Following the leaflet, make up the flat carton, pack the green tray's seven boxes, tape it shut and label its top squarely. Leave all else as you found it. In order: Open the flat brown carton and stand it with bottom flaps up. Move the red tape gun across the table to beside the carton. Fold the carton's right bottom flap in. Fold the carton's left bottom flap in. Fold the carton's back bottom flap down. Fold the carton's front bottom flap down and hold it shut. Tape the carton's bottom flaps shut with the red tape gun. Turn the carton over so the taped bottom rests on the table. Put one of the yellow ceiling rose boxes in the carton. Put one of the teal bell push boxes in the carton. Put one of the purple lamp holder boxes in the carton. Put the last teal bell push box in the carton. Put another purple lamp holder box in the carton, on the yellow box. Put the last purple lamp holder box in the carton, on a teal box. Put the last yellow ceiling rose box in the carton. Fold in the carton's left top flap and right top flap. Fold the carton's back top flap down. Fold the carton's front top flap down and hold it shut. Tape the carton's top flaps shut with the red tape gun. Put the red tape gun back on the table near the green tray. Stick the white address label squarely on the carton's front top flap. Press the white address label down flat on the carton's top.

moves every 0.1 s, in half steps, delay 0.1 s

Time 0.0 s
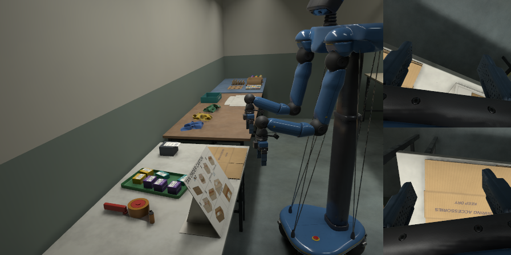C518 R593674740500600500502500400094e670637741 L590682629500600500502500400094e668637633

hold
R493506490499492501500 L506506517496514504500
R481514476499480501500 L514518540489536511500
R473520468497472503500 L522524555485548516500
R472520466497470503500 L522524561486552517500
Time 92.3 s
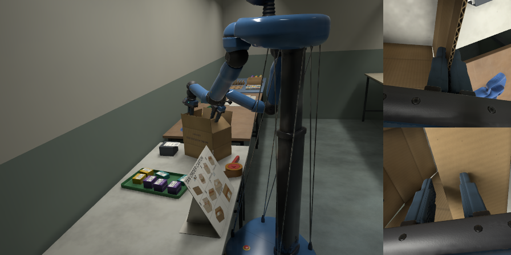C518 R529648734467589532556546431037e624623702 L489646762488599512430483569007e529596682

R500524506511516525500
R503524503510516524500
R504524501510514524500
R507524501509514525500 L500500500
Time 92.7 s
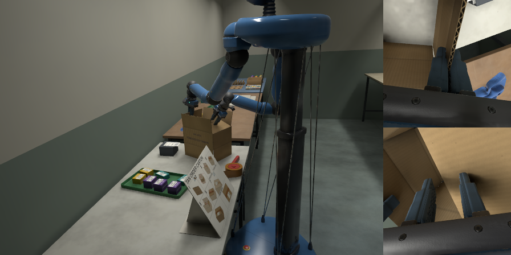C518 R529653736455578544537561430036e634623700 L489646762489599512430484569007e529596682

R510524499509514525500
R508518497506510520500
R506510497
hold
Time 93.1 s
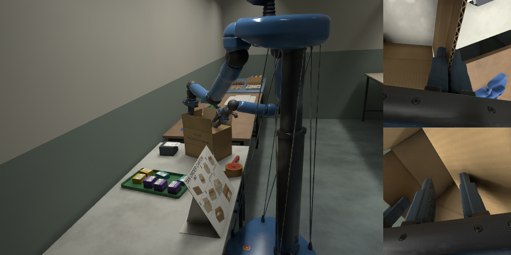C518 R530656736447567552521570431036e641623700 L489646762489599512430484569007e529596683

R503504497500500500500
hold
hold
hold
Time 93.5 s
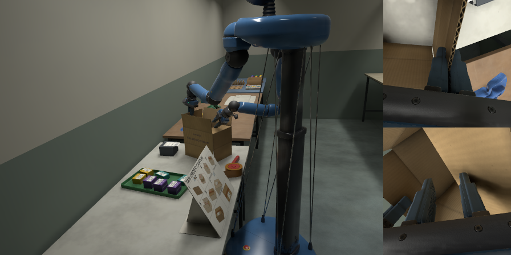C518 R530656736446566552520570432036e641623700 L489647762489599512430484569007e529596683

L500498500499500501540
L503498497499500501540
L510496490496500499540
L517496483491500494540
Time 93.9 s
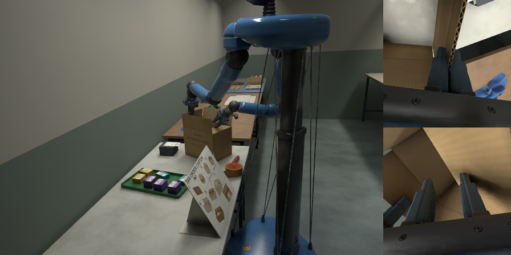C518 R530656736447566552520570432036e641623700 L490646761490599511430485569018e529596682

L521494479490500490540
L525492477490500490540
L525492474490500490540
L525494474490500490533
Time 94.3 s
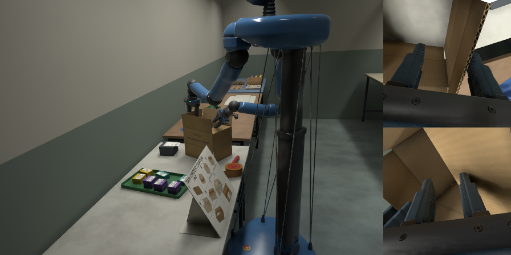C518 R530656736447566552520570432036e641623700 L495645756497600503429495570075e530597682

L527496473493498493500
L531500472
L531506472
L528510474
